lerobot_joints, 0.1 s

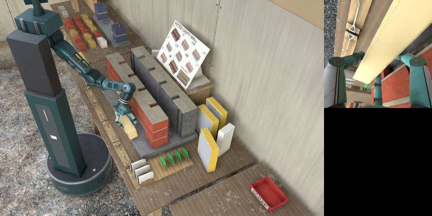R joints 99 46 56 -35 -109 -61, -64 -535 887, -6 -24 -97, 74 -67 12, 73, tips 0 -44 153, 39 22 153, -39 22 152. Torso joints 681. Base. Camera -1230 -1159 2245, 69 24 -68, 33 -94 0
{"j1.pos": 98.5, "j2.pos": 45.6, "j3.pos": 55.9, "j4.pos": -35.4, "j5.pos": -108.9, "j6.pos": -60.8, "grip.pos": 49, "thumb_x.pos": 0.0, "thumb_y.pos": -44.0, "thumb_z.pos": 152.7, "index_x.pos": 38.9, "index_y.pos": 22.5, "index_z.pos": 152.7, "middle_x.pos": -38.8, "middle_y.pos": 22.4, "middle_z.pos": 152.2, "t1.pos": 681.2, "forward.pos": 0.0, "left.pos": 0.0, "turn_left.pos": 0.0}

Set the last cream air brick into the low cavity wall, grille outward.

{"j1.pos": 98.2, "j2.pos": 45.8, "j3.pos": 55.0, "j4.pos": -35.0, "j5.pos": -109.4, "j6.pos": -59.6, "grip.pos": 39, "thumb_x.pos": 0.0, "thumb_y.pos": -29.3, "thumb_z.pos": 149.6, "index_x.pos": 30.6, "index_y.pos": 17.8, "index_z.pos": 151.5, "middle_x.pos": -30.5, "middle_y.pos": 17.8, "middle_z.pos": 150.5, "t1.pos": 681.3, "forward.pos": 0.0, "left.pos": 0.0, "turn_left.pos": 0.0}
